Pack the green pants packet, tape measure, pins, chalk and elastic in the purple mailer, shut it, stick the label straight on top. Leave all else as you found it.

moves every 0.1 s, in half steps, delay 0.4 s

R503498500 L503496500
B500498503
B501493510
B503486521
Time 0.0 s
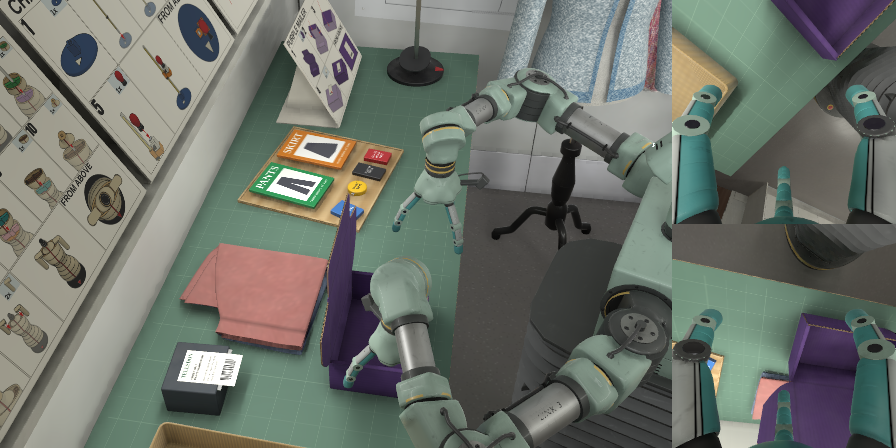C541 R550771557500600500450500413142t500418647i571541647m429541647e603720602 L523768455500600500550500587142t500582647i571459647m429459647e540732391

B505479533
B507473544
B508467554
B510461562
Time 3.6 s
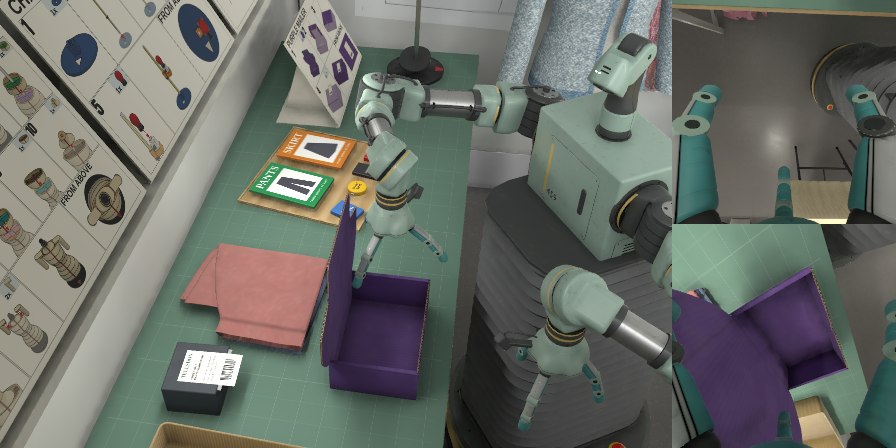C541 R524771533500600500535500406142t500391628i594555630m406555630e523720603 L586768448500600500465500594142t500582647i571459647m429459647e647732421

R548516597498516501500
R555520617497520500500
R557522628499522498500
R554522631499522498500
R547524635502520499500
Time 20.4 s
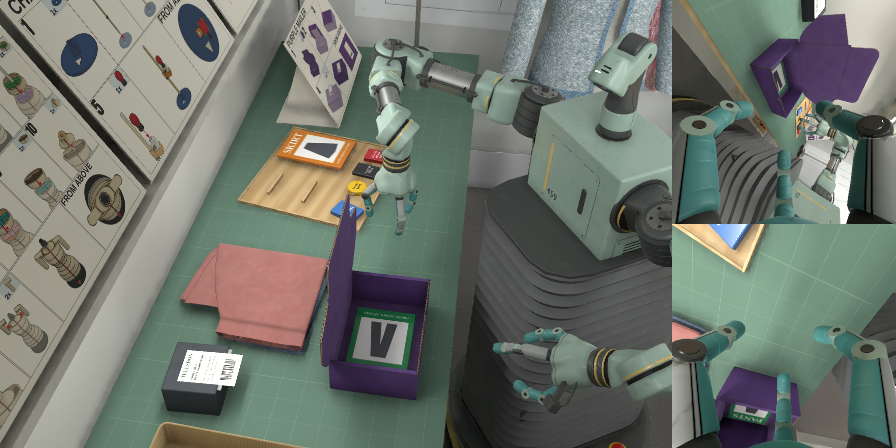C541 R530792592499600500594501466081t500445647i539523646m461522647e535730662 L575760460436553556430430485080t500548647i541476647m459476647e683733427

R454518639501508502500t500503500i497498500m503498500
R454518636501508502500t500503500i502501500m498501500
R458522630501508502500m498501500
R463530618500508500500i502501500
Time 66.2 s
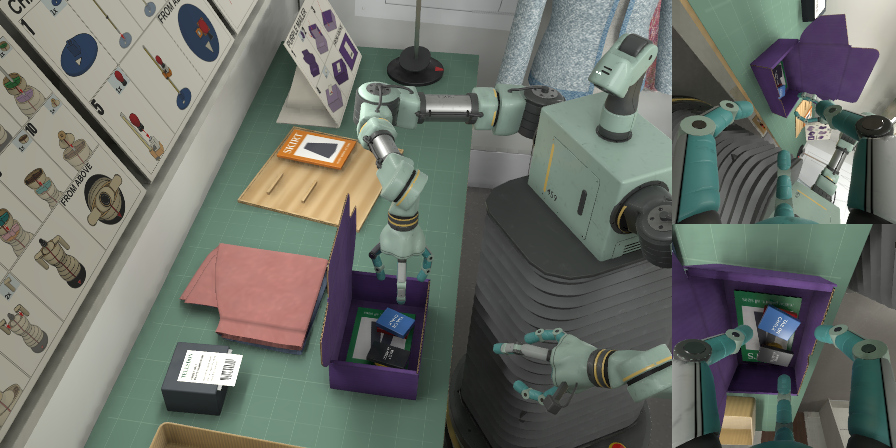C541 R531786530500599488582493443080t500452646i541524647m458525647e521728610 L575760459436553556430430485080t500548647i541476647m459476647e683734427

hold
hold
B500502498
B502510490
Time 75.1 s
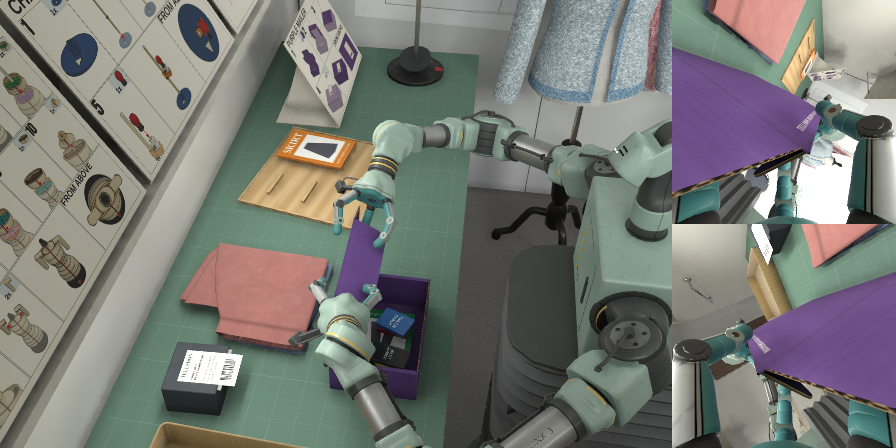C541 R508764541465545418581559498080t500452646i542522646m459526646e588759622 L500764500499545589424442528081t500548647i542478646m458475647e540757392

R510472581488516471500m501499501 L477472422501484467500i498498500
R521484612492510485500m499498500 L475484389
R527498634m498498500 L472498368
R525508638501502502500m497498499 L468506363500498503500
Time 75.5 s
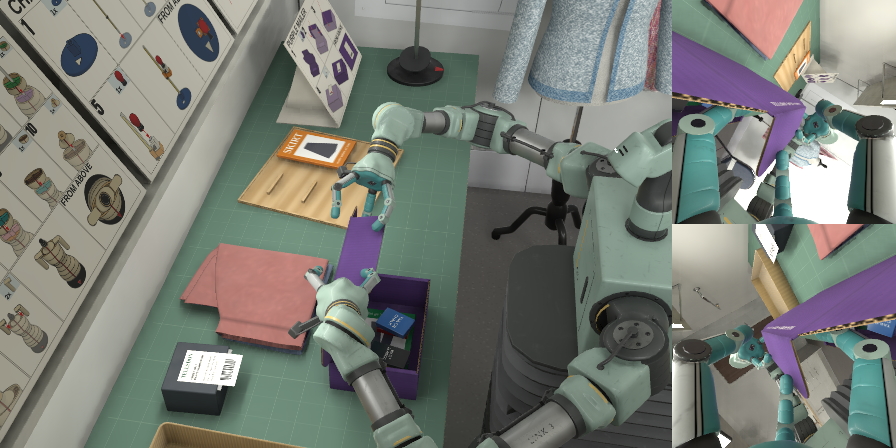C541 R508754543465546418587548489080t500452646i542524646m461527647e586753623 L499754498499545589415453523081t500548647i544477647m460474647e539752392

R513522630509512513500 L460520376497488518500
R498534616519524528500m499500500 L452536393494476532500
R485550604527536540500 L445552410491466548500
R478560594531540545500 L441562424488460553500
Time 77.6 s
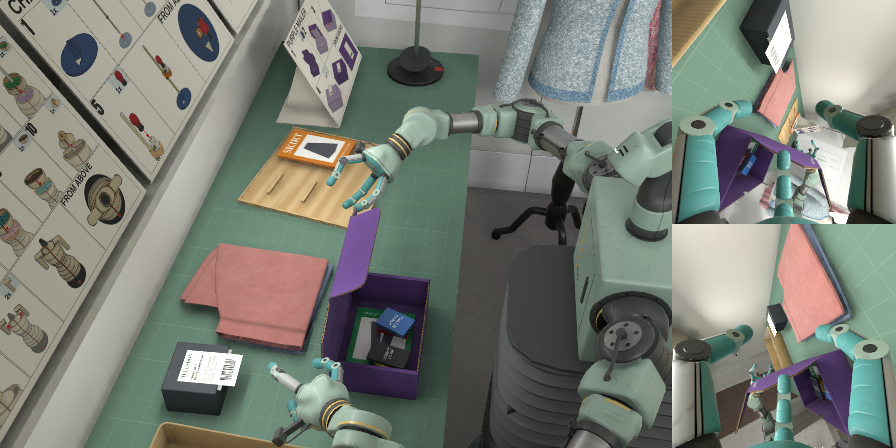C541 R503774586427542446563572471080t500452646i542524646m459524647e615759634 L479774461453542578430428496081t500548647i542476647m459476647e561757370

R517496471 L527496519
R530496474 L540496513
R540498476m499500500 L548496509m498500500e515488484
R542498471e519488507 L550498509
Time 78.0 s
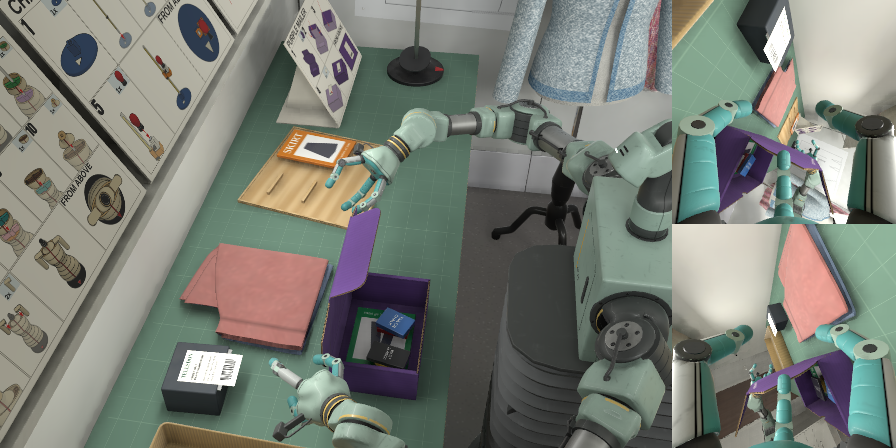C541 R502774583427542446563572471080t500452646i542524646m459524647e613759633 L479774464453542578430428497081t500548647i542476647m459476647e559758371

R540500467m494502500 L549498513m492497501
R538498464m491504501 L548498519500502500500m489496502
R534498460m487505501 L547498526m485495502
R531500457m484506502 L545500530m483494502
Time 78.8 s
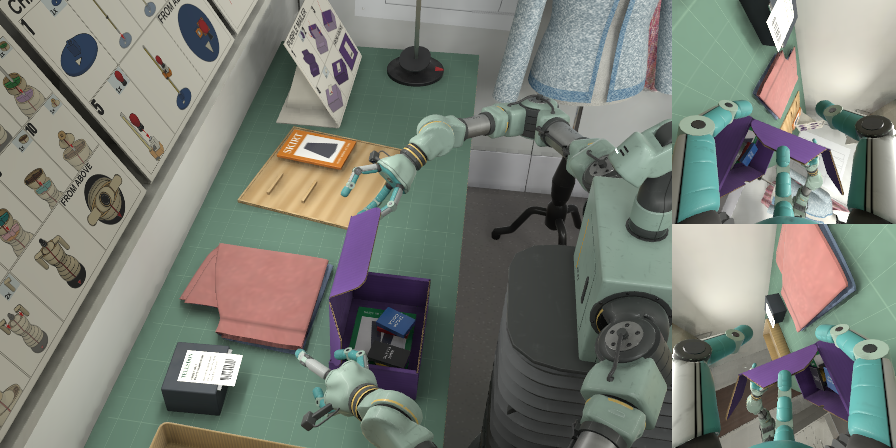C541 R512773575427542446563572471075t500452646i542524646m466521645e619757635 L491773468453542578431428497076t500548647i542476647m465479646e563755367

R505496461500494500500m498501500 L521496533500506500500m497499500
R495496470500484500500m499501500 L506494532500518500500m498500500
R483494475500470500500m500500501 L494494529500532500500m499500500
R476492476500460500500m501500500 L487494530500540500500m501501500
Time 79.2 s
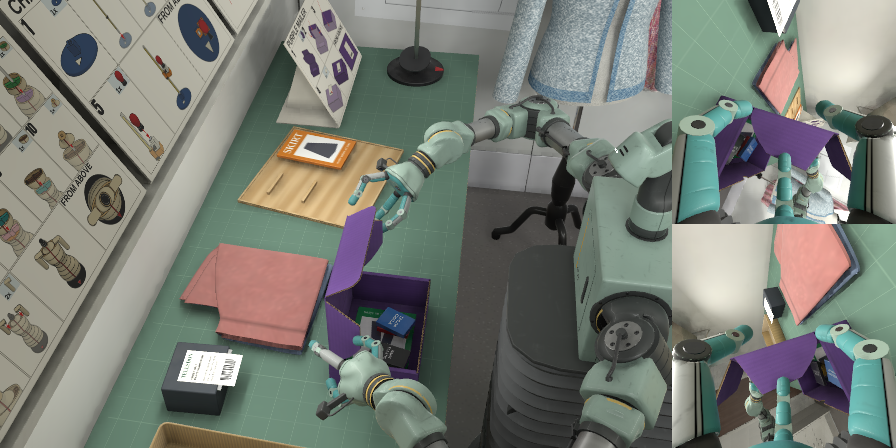C541 R515774568427542446563572471084t500452646i542524646m453526647e619757635 L497774473453542578431428497085t500548647i542476647m453474647e563756368

R476492476500454500500m501499500 L485492532500546500500m501501500
R478492474500452500500m501499500 L487492533500548500500m502501501
R479492473500450500500m501499500 L489492533500550500500m502501501
R479490473501450502500m501499500 L492490534501550502500m502501500
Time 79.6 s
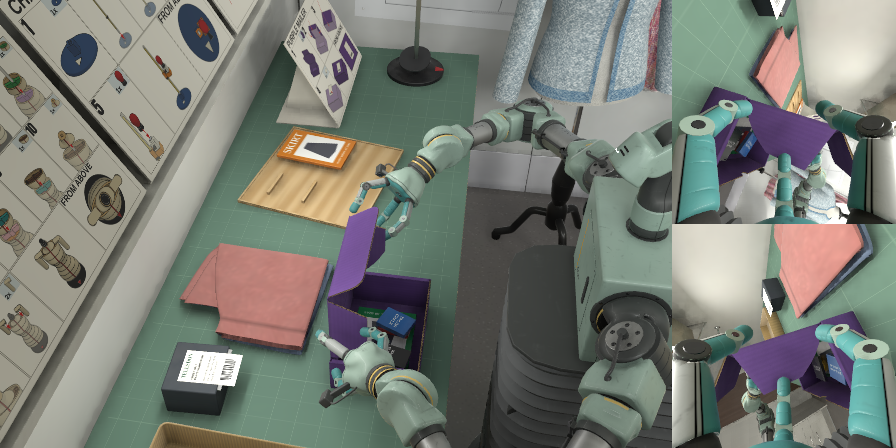C541 R515774562431542441565572475084t500452646i542524646m454526647e615758634 L499774478459542581431428502085t500548647i542476647m453474647e559757371

R483490472501450504500 L498490531501550504500m502501500
R489492472502450506500m499499500 L502492530501550507500
R493494471502450509500 L507492529499550508500m500502500
R496494471502452509500m498498500 L508494527499548508500
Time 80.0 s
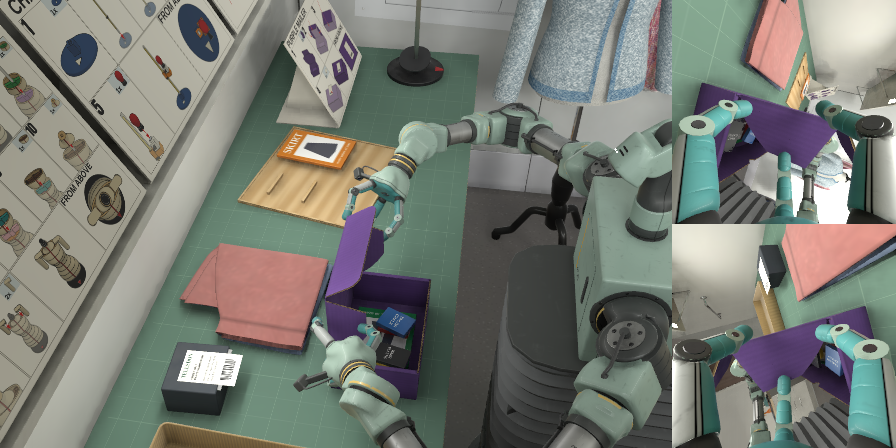C541 R512773558449543425570571493081t500452646i542524646m457525647e605760631 L497773483481543588433429521083t500548647i542476647m456475647e552758377

R499494472504454510500 L510494526499546511500
R503494473505460514500 L514496522500540516500
R518498479508472525500 L526498512503528527500m498501500
R535500482510486536500 L540502503506514537500
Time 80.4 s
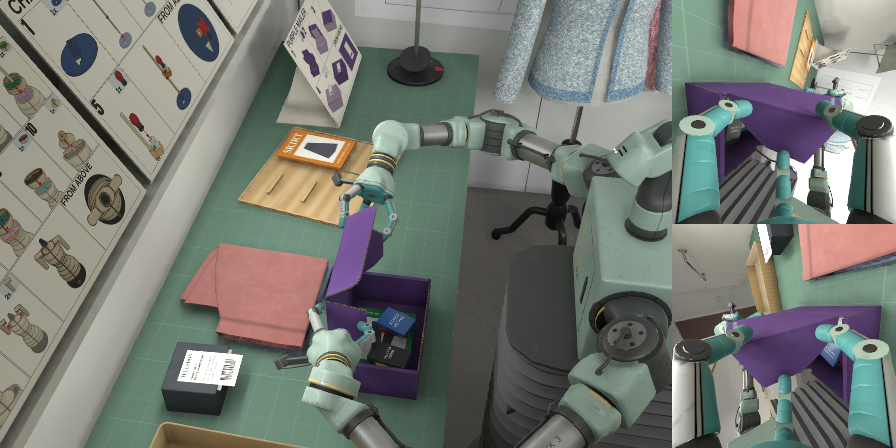C541 R510772553471543414567573513080t500452646i542524646m459525647e593761625 L497772488506543590443427538081t500548647i542476647m459475647e544760387

R548506487511496543500 L549506495510504545500m498501500
R552508489511500549500 L553510491510500547500
R550514488511500549500 L550514490511500549500t500499499
R549518489510500550500 L547518490511500549500
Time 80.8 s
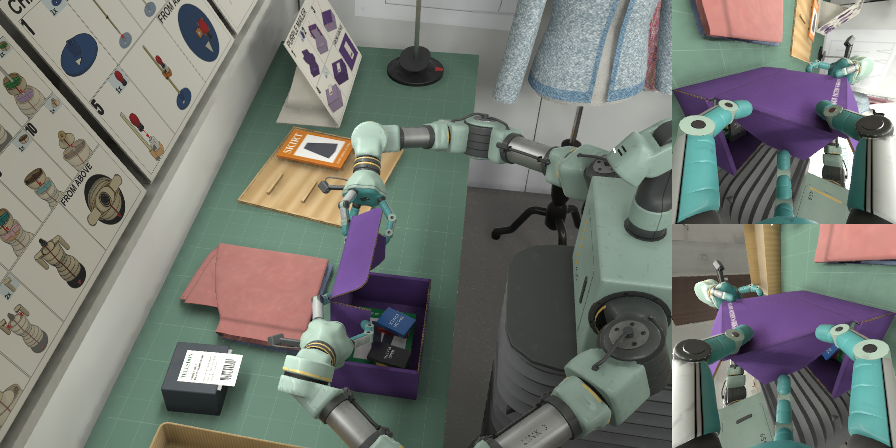C541 R510772549489543410556577530081t500452646i542524646m458524646e584759620 L499772492523544587460423550081t500548647i542476647m459476647e538758395

R546522489510500547500t500500501m501499501 L546522492511500549500
R546524489508500549500m502499501 L546524489510500547500t500499500m501500500
R545528490510500547500 L545528490510500547500
R542532490510500550500m502500500 L542532490511500549500
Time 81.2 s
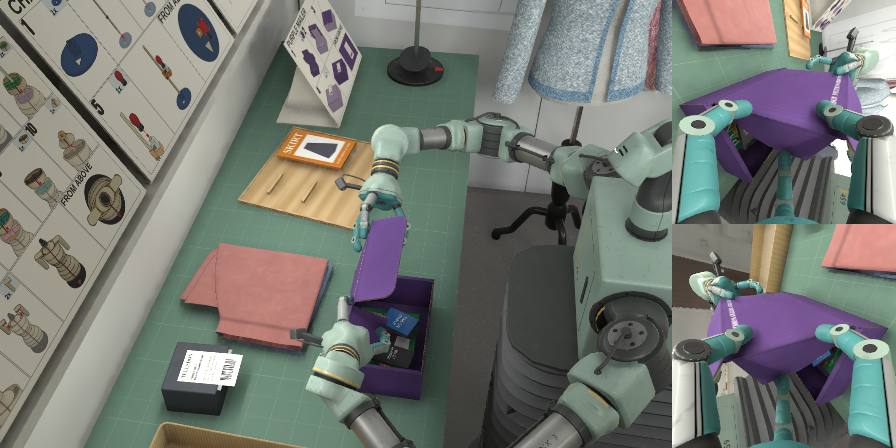C541 R518773547479544413534587536081t500452646i542524646m457524646e594762625 L507774491514545588482413546082t500549647i542476647m457476647e545761387

R537536491511500549500 L539536493511500549500m501501500
R533536492510500547500 L534536494510500547500m501501500
R529534493509500540500t500501499m502499499 L527532495509500540500m502501500
R522528494506500534500 L523526496508500533500t500498500e528514483
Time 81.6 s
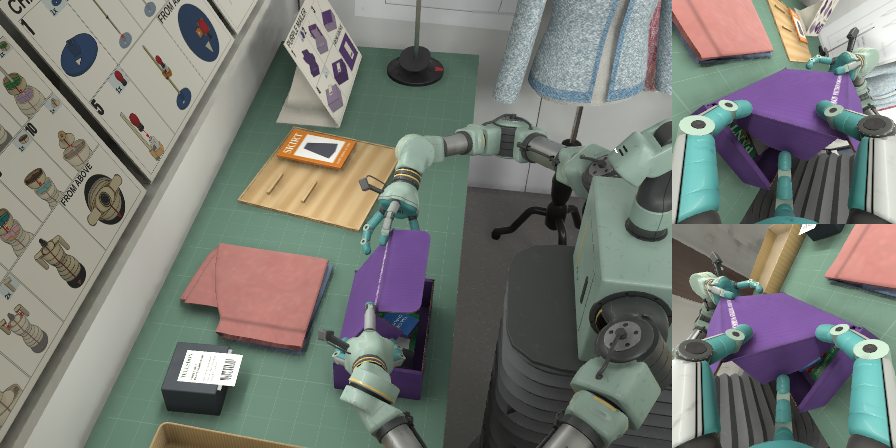C541 R524778546467541415510591541081t500452647i542524646m457523647e605766629 L513778490502542591507409542082t500549646i542476647m457476646e553765380

R514518495504500523500 L516518497506500522500
L510510499503500513500
R504502499
R502500499500500503500 L503500500
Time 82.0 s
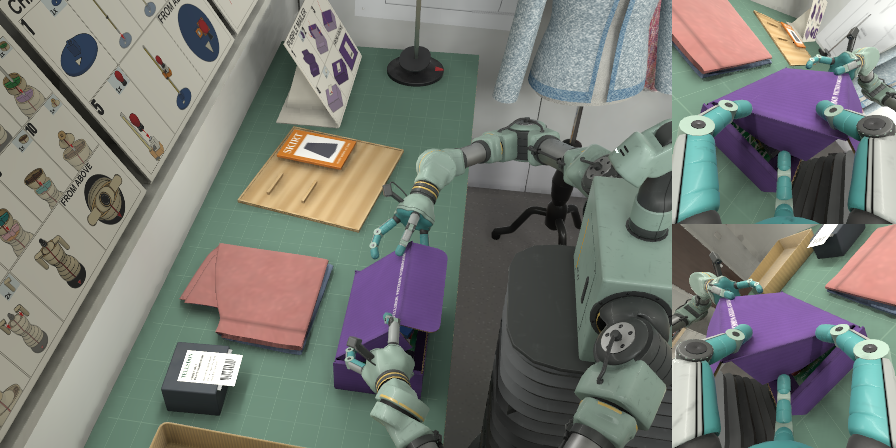C541 R529783545458537417488589545081t500451647i542524646m458524647e615770630 L518783489493537593528412537082t500549646i542476647m458476646e560769374

hold
R502498499
hold
Rt500502500 Lm502502501
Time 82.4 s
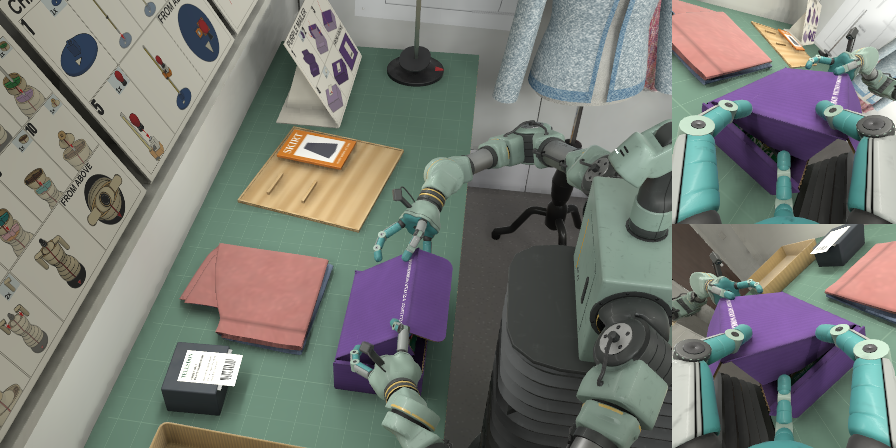C541 R531786545454533418477585547081t500452646i542524646m458525646e618772630 L520786488488533594539415535081t500548646i542476647m458476646e563770373

Rm502499501
R501496502t500497500i504502500m497501501 L500496500t500500501i501499500m499500501
R498484510t500486500i511506500m489506501 L492484491t500501501
R494470524t500479500i514508500m482510500 L483470480m498500500
R490460543t500486500m481510499 L473460463t500501500
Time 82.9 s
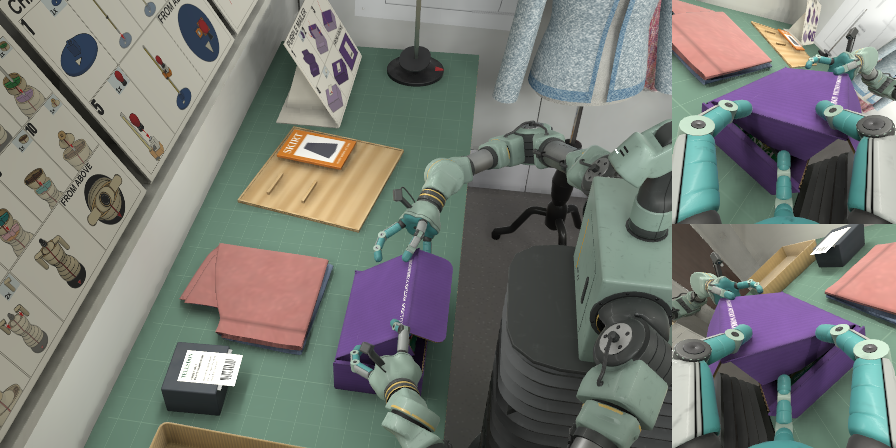C541 R531786545453533418477585547081t500452646i542524646m458524646e618772630 L520786488488533594539415535081t500548646i542476647m458476647e563770373

R491458559m486507498 L465458448i501500500m499500499
R491456577500500500500 L455458430
R492454587502500499500t500501500i501501500m502499500 L442460425499500498500t500500499
R492450582502508493500m506497500 L420466442491496492500m500499500
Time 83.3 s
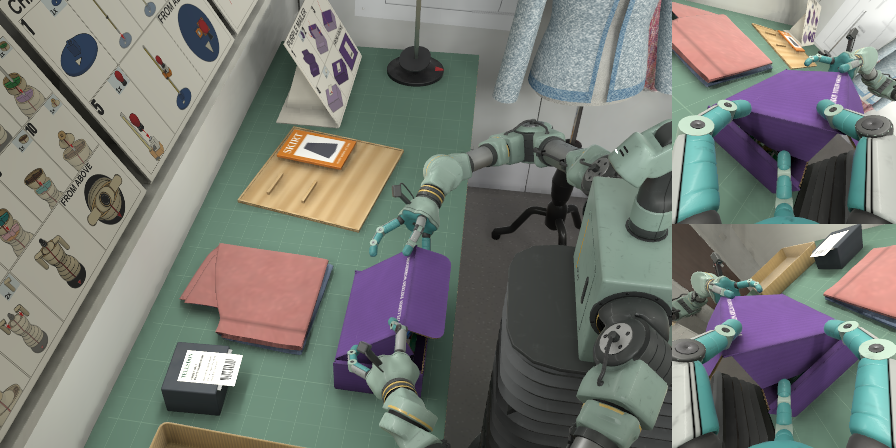C541 R531784546453533418477585547102t500440647i551529647m450529648e618771631 L519785487488533594539415535083t500550647i543475647m457475647e563769372

R493448565502518485500 L400476471480490483500
R494450545504530475500 L379488505469484474500
R496454532506536468500 L371498529464480468500
R499454523507540462500 L371506547460480466500
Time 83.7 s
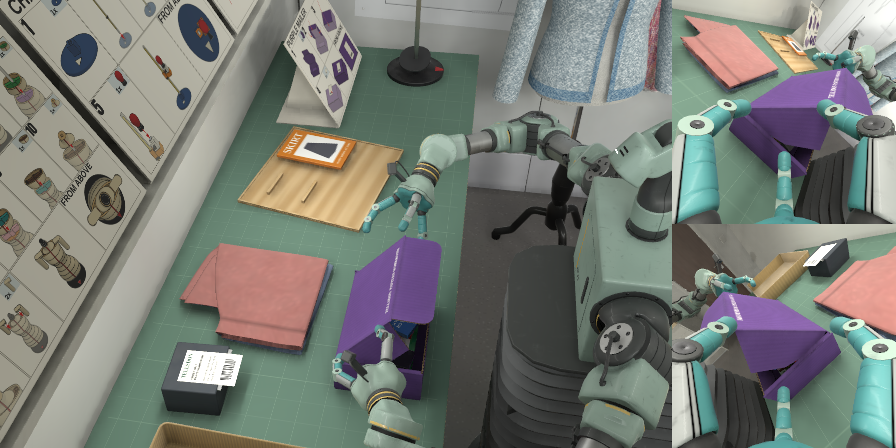C541 R528777559453533418477585547118t500434647i556532647m438535646e621767633 L511778476488534593539415535084t500550647i543475647m456475647e565765369

R499452517508542461500 L381512562457478466500
R498450513508542461500 L403520580457478466500
R498450513508544461500 L427526596456478465500
R498450510508544461500 L459534614457478466500
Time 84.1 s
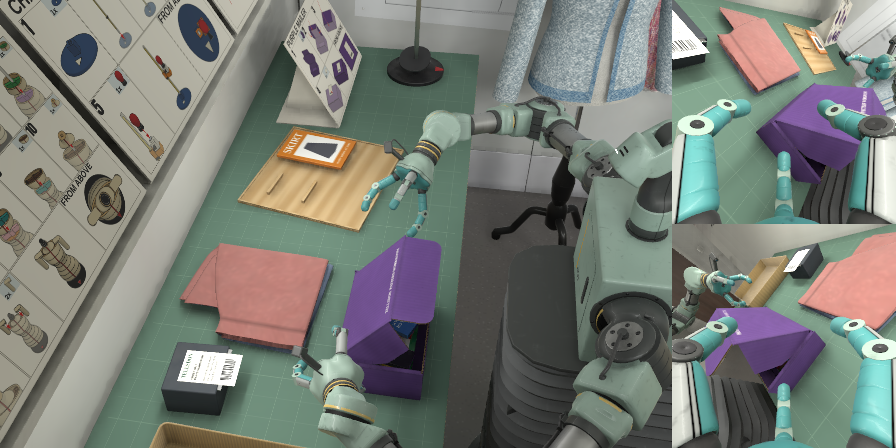C541 R527770567447542427497586552115t500435647i556533647m443533646e623759636 L491777476488549586523417551085t500550646i543475647m456475647e553761377

R497450508508544461500 L483540626457478466500
R497454503508544461500 L504546635458478468500
R497456497508544461500 L514548637459478469500
R496460490508544461500 L518550633461480468500
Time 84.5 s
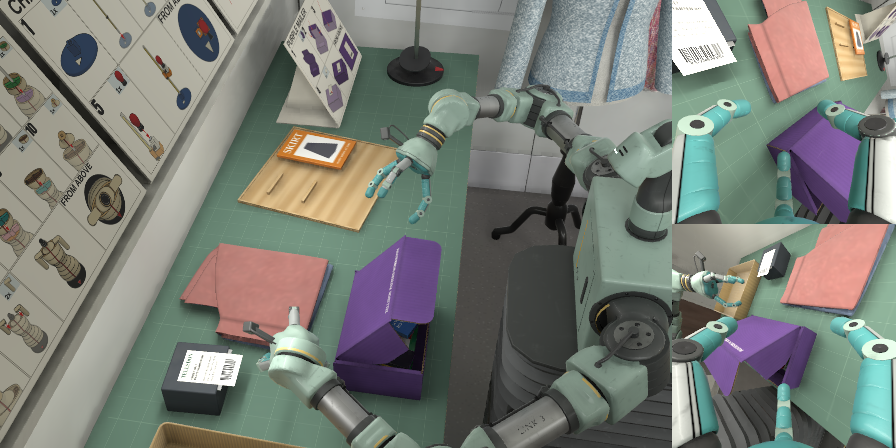C541 R526763570442558442528580553115t500435647i556533647m443533646e620751637 L475781488491570571500429570085t500550646i544475647m456475647e535752398

R497462481508542461500 L522550622464482471500
R497464473508542461500 L527552594472486477500
R495466461508542461500 L532552560481490487500
R495468440510542460500 L537552526
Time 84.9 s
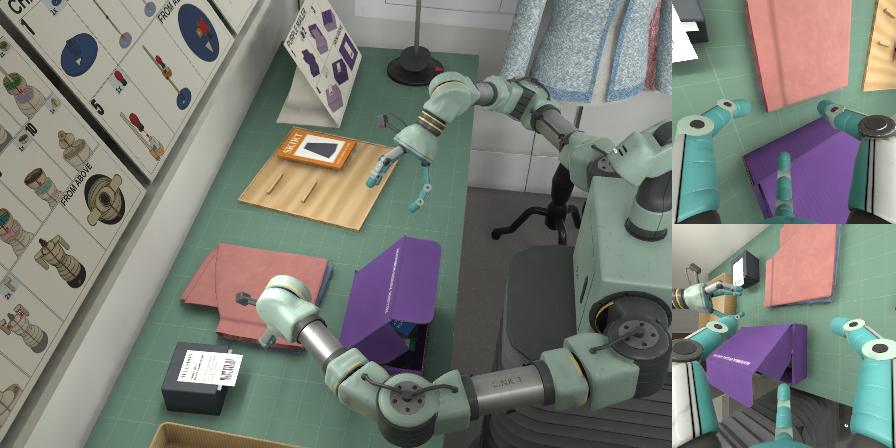C541 R525756571445573459557568546115t500435647i556533647m443533646e610744635 L475789509499585552479449583085t500550646i544475647m456475647e525746424

R495472416510542460500 L538550504496498498500
R496482392510542460500 L529536496
R495490376508542461500 L517520495
R497498367508542461500
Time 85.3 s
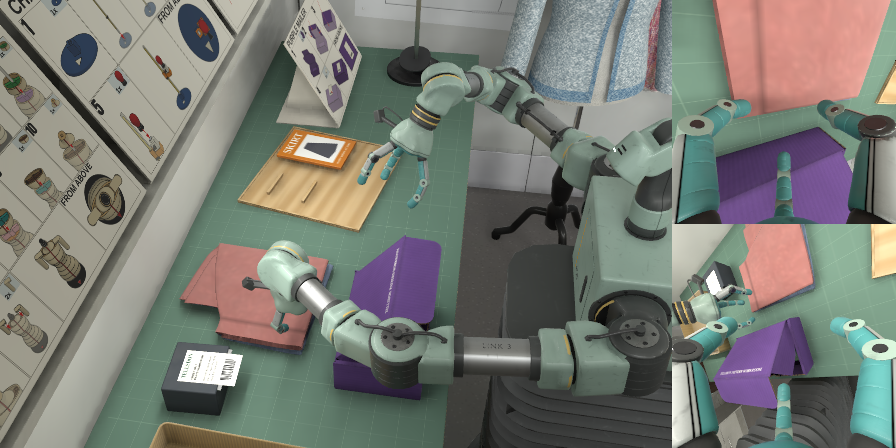C541 R525752569453584473577554534115t500435647i556533647m443533646e596734629 L478797524507592539468465588085t500550646i544475647m456475647e524743449

R498500361508542461500
R498502358508542461500
R498502361508540464500
R498502379508536469500
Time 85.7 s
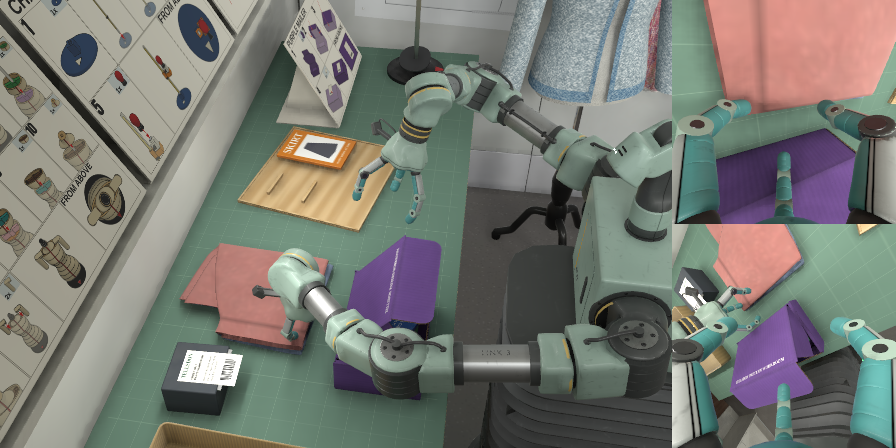C541 R524749554469594487593533516115t500435647i556533647m443533646e577722615 L483804524508592538467467588085t500550646i544475647m456475647e524748448

R499502405506528476500
R500500439504518483500
R501498467
hold
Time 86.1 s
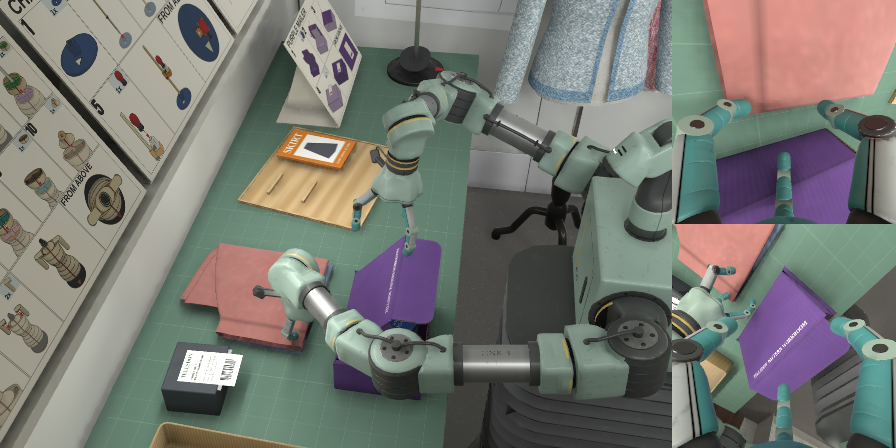C541 R524750529491600497599509491115t500435647i556533647m443533646e561714593 L483805524508592538467467588085t500550646i544475647m456475647e524748448

hold
hold
R516520494499500498500 L510496496503500500500
R526542488497500497500 L517496495
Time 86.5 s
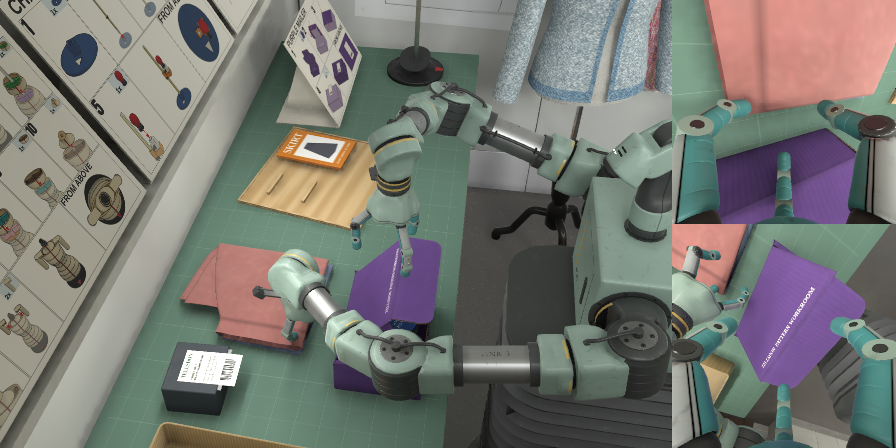C541 R524750519500600501598500481115t500435647i556533647m443533646e555712579 L483805524508592538467467588085t500550646i544475647m456475647e524748448

R537560481498500494500 L517496495
R540564478498500494500
R537566481498502494500
R534564484
R525564489
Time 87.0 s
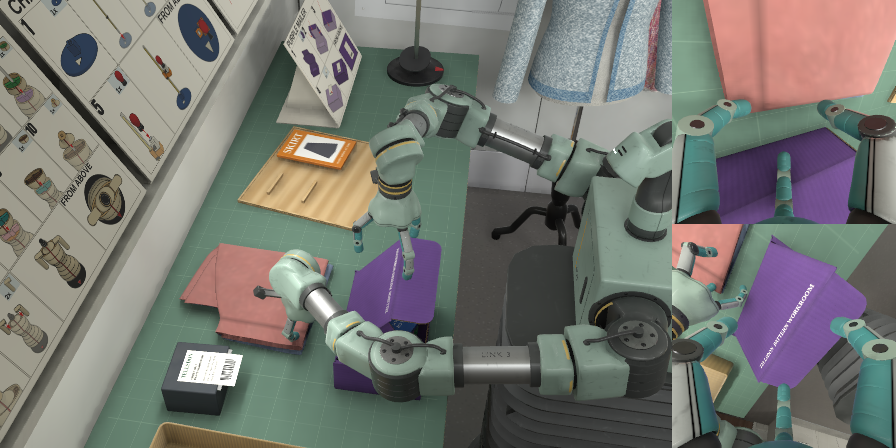C541 R525752519501600500598499481115t500435647i556533647m443533646e554714579 L483804524508592538467466588085t500550646i544475647m456475647e524748446

R516562494499500498500 Lm498500500
R510564496
R507564499e498556507
R504562499501500507500m501499501e498556504
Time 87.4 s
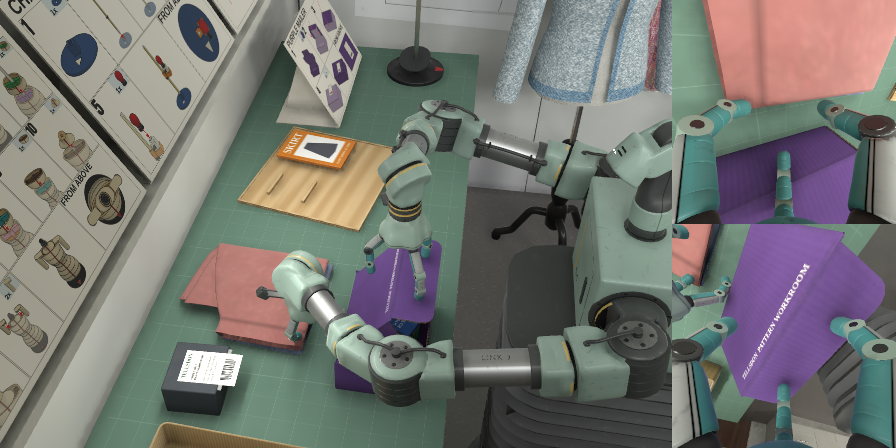C541 R531764515504600499598496480115t500435647i557533647m443533646e552724579 L485804524508592539467466588084t500550646i544475647m457475647e524748445

R504560499502500511500
R504558499505500517500i498498501 Lm497499499
R507556499504500520500
R507552499506500524500i498497501m501497501
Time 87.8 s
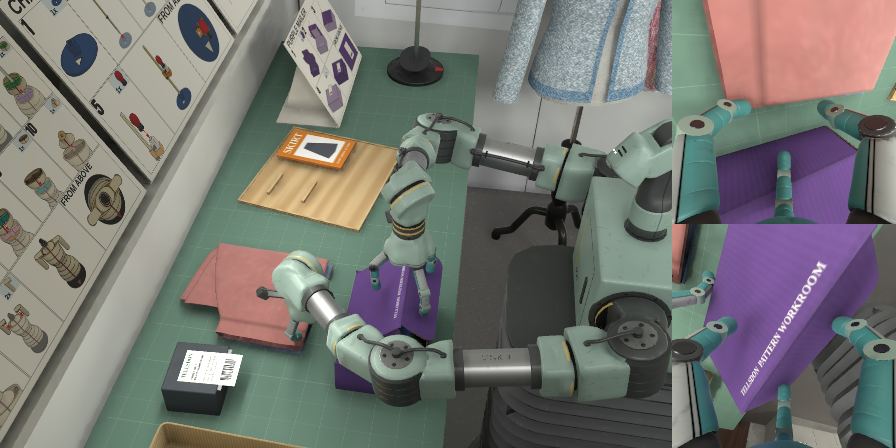C541 R533774514505600498598495480116t500435647i558534646m443534646e551732580 L485804524508592539467466588084t500550646i544475647m457475647e524748445

R509550498506500524500i498496501m501496501 Lm496498500
R510542496504500520500
R510532496502500514500m502495501
R509522498i498495500 Lm496498500
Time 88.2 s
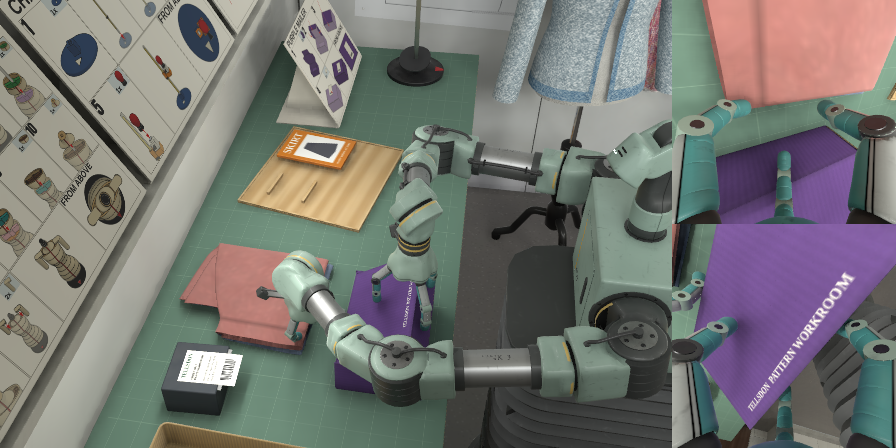C541 R534784514498600500598502480117t500435647i557535646m443535646e551739581 L485804524508592539467466588084t500550646i544475647m458476646e524748445

R506512500i499497500 Lm495498500
Rt500505501i494496501m505495501
Rt500510501i489493501m510493501
Rt500512501i488492501m512492501 Lm495498500
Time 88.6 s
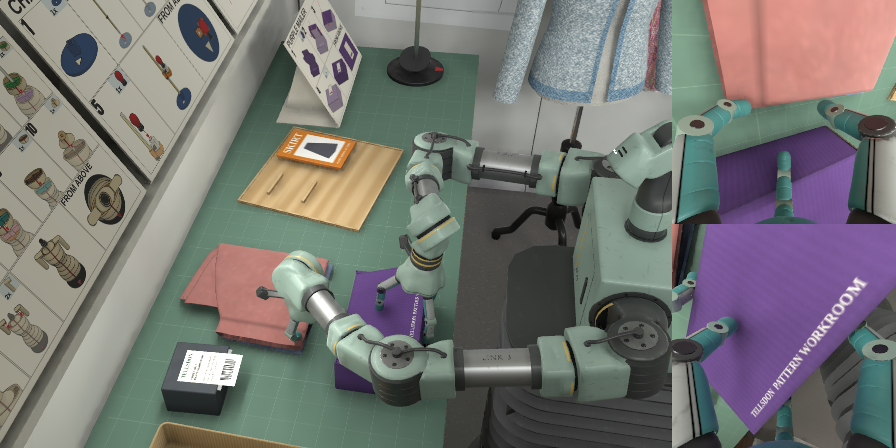C541 R535791514487599502597513481117t500434647i557534647m443534647e551744581 L485804524508592539467466588084t500550646i544475647m457475646e524748445

Rt500511501
Rt500507501i496496500m505496500
R503500500t500508501i499497500m502497500
Rt500506501i501498500m500498500 Lm496498499
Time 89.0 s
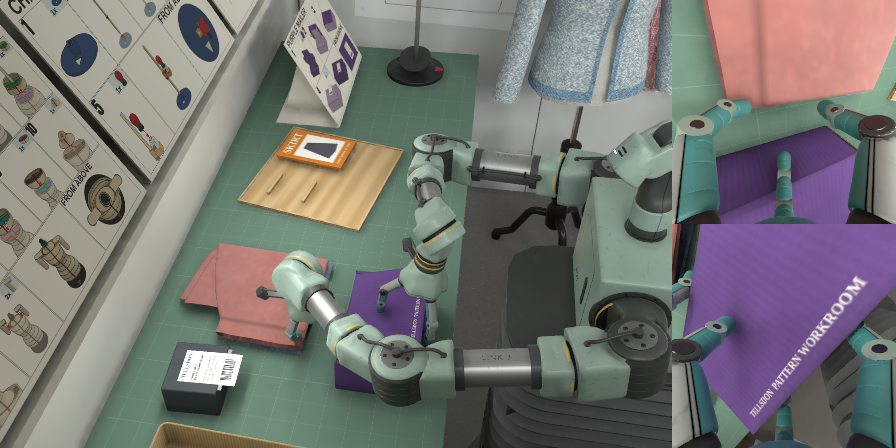C541 R536793514485599502597515481114t500434646i555533647m445533647e551745581 L484804524508592539467466588084t500550646i544475647m457475647e524748445

R506500500i501499500m499498500
R511498501499500493500t500501501i505501500m495501500
R517496501498500486500t500493501i512505500m488504500
R518494503496500477500t500491500i515506499m485506499 Lm496497500
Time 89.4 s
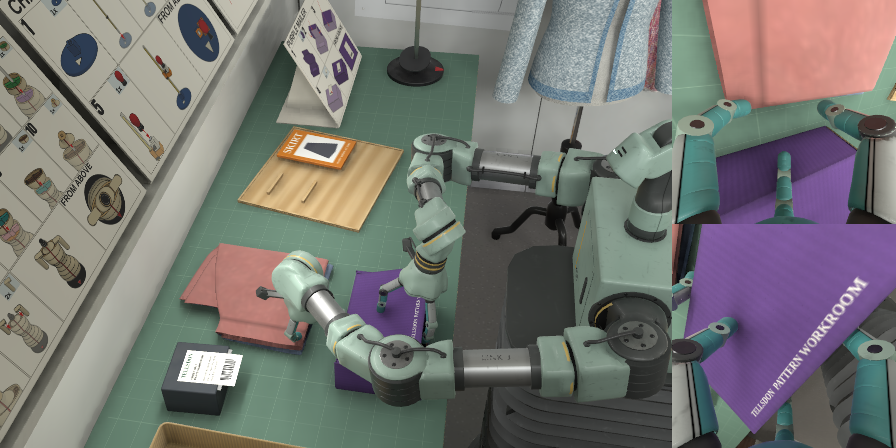C541 R536793514484599502597516481105t500435647i549530647m450531648e551745581 L484804524508592539467466588085t500550646i544475647m456475647e524748445

R517494501495500470500t500493500i513505499m487505499
R511496501492500464500t500494499i506503499m494503499 Lm496497500
R508502501493500461500
R506506500492500464500
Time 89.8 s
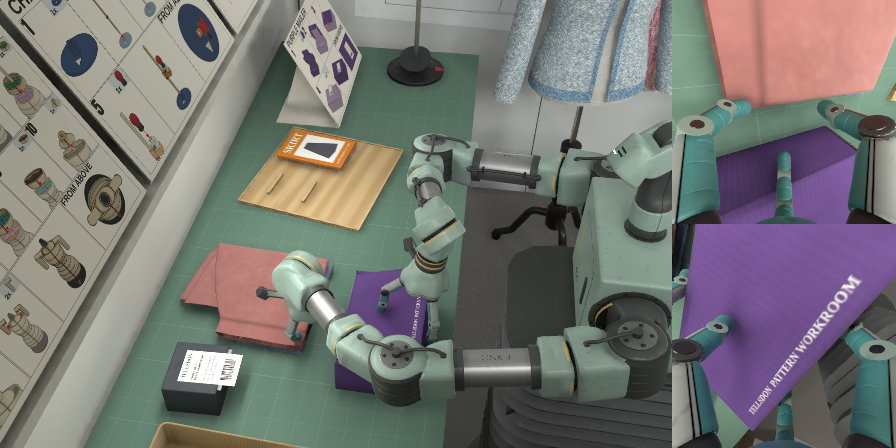C541 R537792514487599502597513481120t500429647i557534648m443534648e551745581 L484804524508592539467466588085t500550646i544475647m456475646e524748445

R503506500495500470500
R503506500496500480500t500501500
Rt500502501 Lm497498500
R503502500499500493500t500503501
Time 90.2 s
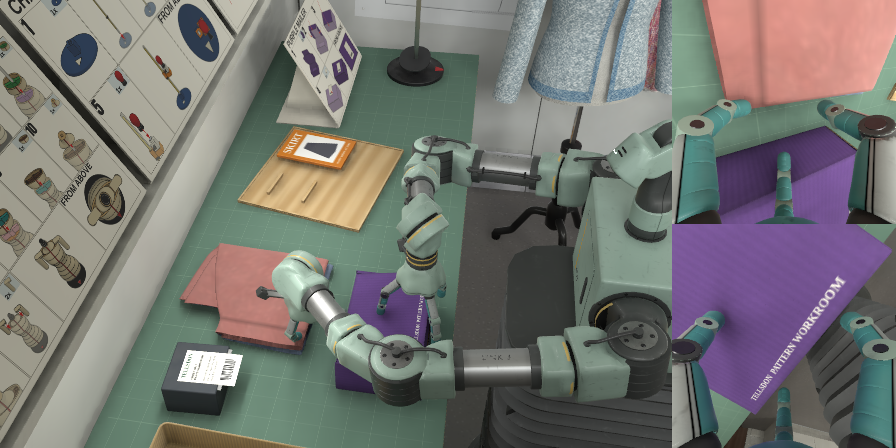C541 R539792514505600498598495481138t500421646i566538646m434538647e552746581 L485804524508592539467466588085t500550646i544475647m456474647e524748445

hold
Rt500504502 Lm498499500
Rt500505502
Rt500505502
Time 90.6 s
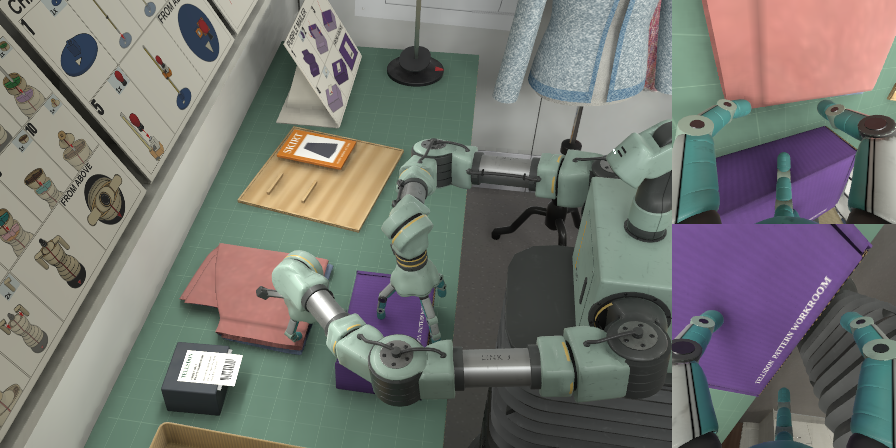C541 R539793514515599496597485481139t500420645i566538646m434538647e552748581 L485804524508592539467466588086t500550646i544475647m455474647e524748445

R506500500t500506501i498499500m501499500 Lt500498500i498501500m499500500
R504478505t500512501i491495500m508495500 L497474500t500490500i491505500m508505500
R504446510t500514501i489494500m510494500 L490442498t500488500i489506500m510506500
R495424537500500500500t500511500i490494500m510495500 L478416490500494503500t500488500i489506500m510506500
R485422571500500506500t500506500i490494500m510495500e522446552 L470408478501488504500t500488500i489506500m511506500
R476444606501502510500t500504500i489494500m510494500 L468426467504474510500t500488500i489506500m511506500
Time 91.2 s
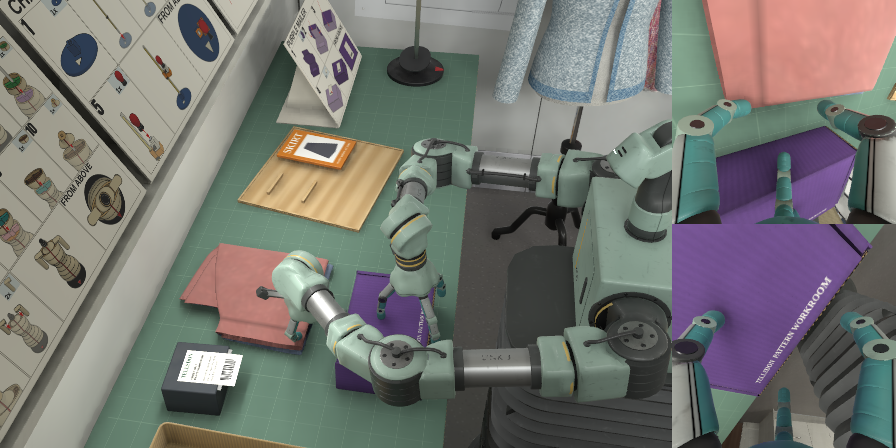C541 R539793514515599496597485481137t500421646i565538646m435538647e552747581 L485804524508592539467466588085t500550646i543475647m455474647e524748445

R472466626502500511500t500505500i489494500m510494500 L468450461506462516500t500495500i495503500m511506500
R469482634503500513500t500507500i490494500m510494500 L473474457507452520500t500495500i495503500m505503500
R469488637503500513500t500508500i490494500m510494500 L473488452506446522500t500499500i498501499m502501499
R469490637503500513500t500509500i490494500m510494500 L474496446506444522500t500492498i490506497m508505497
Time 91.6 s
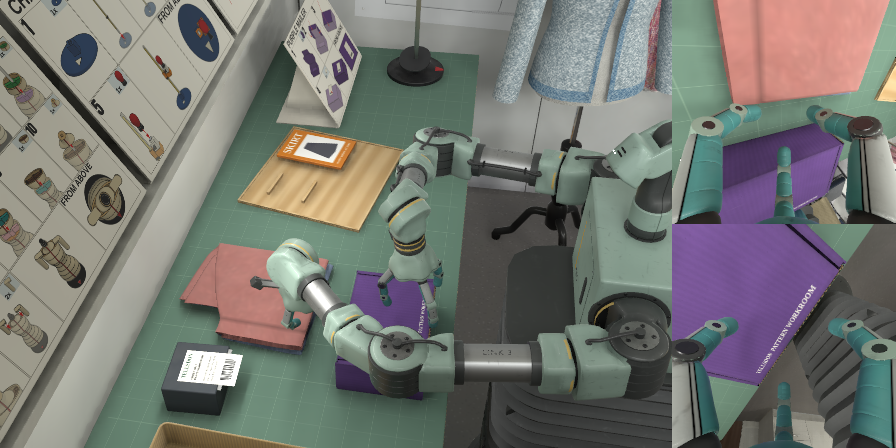C541 R539785517516599497597484481112t500435647i554532647m445532647e553741585 L482796523507592539466466587062t500537646i533481647m465480647e523742445

R469490637503500513500t500509500i490494500m510494500 L471500443507446523500t500499500i497502499m503502499
R472492623505500512500t500509500i490494500m511494500 L471504443507446523500t500494498i492505497m509505497
R476492603504500510500t500511500i490494500m511494500 L470504441509446522500t500503501i504498501m498499501
R484494570504500507500t500512500i490494500m511494500 L470504441509446522500
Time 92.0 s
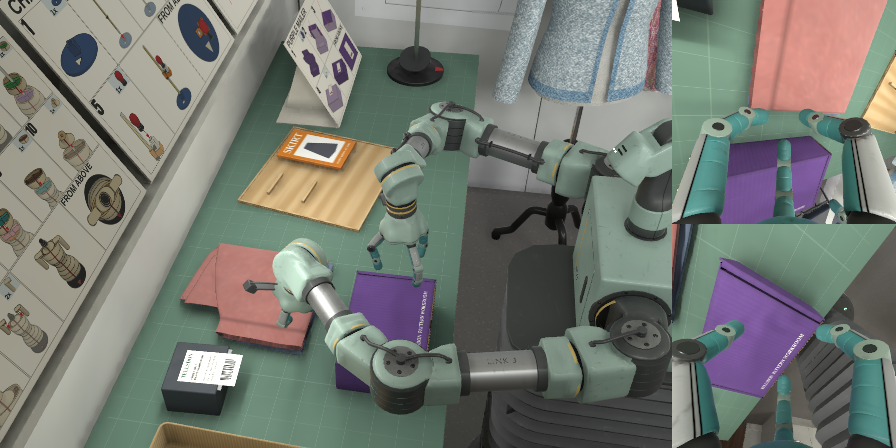C541 R534780536509600497598490481088t500442647i542524647m457525647e562735600 L476788517491591541452460578041t500528646i525486647m475485647e524740434

Rt500512500i491495500m510494500 L468504443509446522500m495497502
Rt500513500i495497500m505497500 L468506443506444522500
Rt500513500i497498500m504498500 L470506444506444522500i501499501
Rt500503499i496498499m505497499 L468510448506444522500
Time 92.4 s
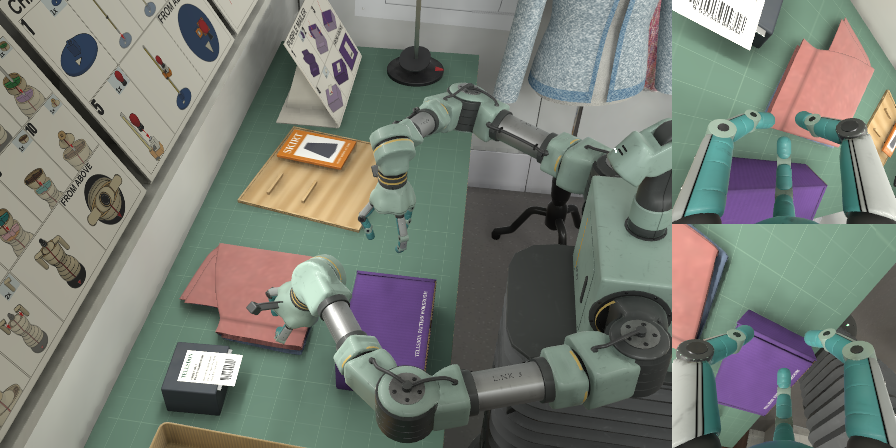C541 R528779558503600498598497481063t500453647i530518647m469518647e572732612 L471789508467587537436450559028t500523645i518490644m481489645e525742423

Rt500501500i499500500m501499500 L469514455507446523500e498512510
Rt500502499i498499499m502499499 L464522462506456519500e496502514
Rt500508499i495497498m505497498 L459532469505468514500e494502521
Rt500505500i501500500m499501500 L455540479502482509500e494502524
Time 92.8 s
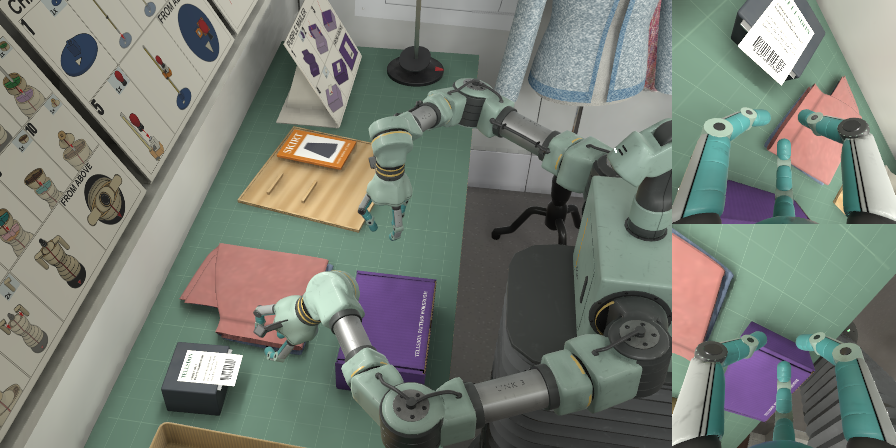C541 R526778565500600500598500481038t500469647i521512647m479513647e574732614 L465790498447580527428440535037t500527646i523487646m477487646e527744418

R502498499t500501499i498499499m502499499 L455548489e494510529
Rt500499500i503502501m497502501 L466540495e496512525
L479526497500498500500e497510518
Rt500500501m497501501
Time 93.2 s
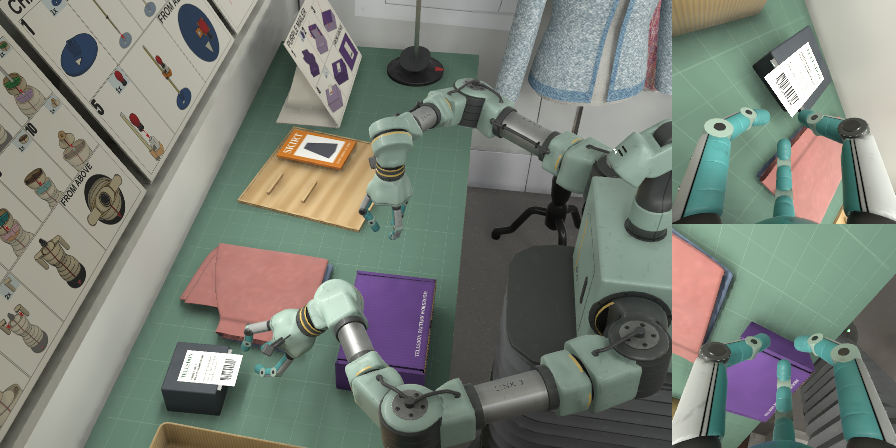C541 R526778565500600500598500481029t500475646i518511646m482510646e574732614 L458793490431572511429430511038t500527646i523486647m477487646e526745418

hold
hold
hold
L489504496500502500500
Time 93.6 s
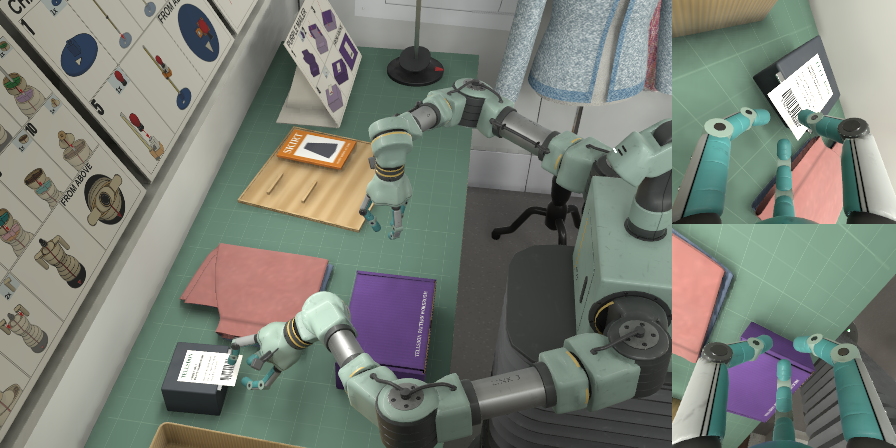C541 R526778565500600500598500481028t500477646i518511646m482510646e574732614 L452800488430571509430429508038t500527646i523486647m477487646e526746422

L476508494498504501500
L466508495
L465504499
L474498501
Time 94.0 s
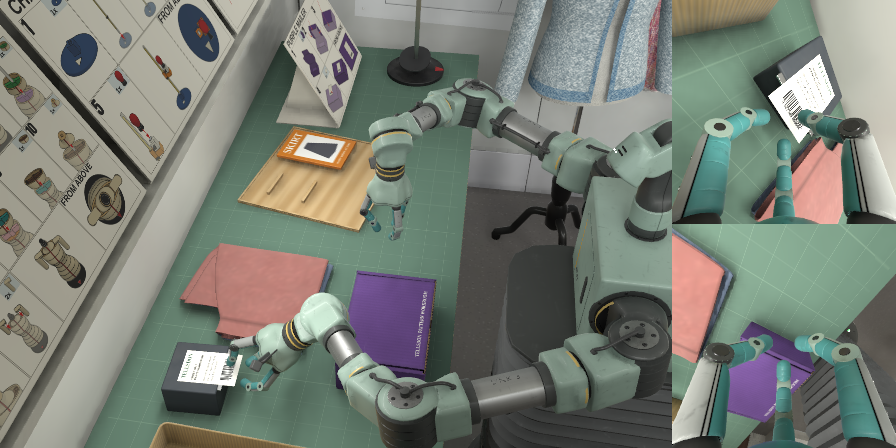C541 R526778565500600500598500481030t500477647i520512646m480511647e574732614 L451801488430571508430429508038t500527646i523486647m477487646e526746422

hold
hold
L502496499500500500500
hold
